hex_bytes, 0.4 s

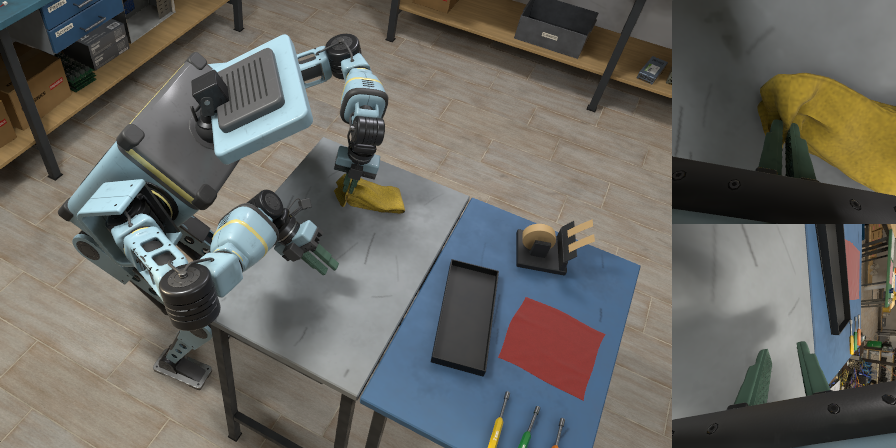R 51 1163 892, 73 63 -25, 60 -77 -21, 30. L 107 1205 1197, -15 99 2, 98 16 -13, 6. Base. Camera 2061, 5 75 66, 100 -6 0

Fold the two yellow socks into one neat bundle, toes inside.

800800800800800800BA480282F86F6F17F6802F6A800800800
